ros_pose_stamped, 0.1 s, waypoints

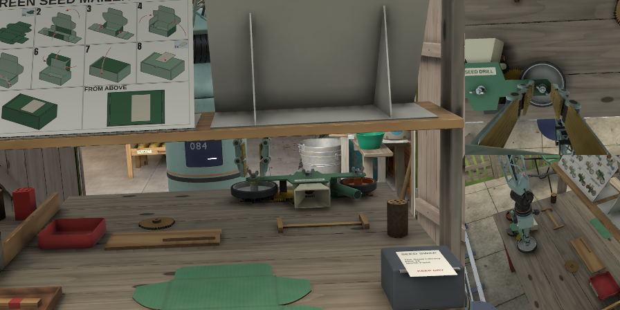R 569 165 941, 0 0 -100, -18 -98 0, 41. Camera 2398 171 1363, -98 -3 -21, -2 100 -5
pose: {position: {x: 0.5689, y: 0.1652, z: 0.9410}, orientation: {x: 0.996, y: -0.091, z: 0.001, w: 0.001}}
gripper: {position: 0.0410}

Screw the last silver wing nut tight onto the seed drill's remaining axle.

pose: {position: {x: 0.5686, y: 0.1655, z: 0.9418}, orientation: {x: 0.998, y: 0.067, z: 0.002, w: 0.001}}
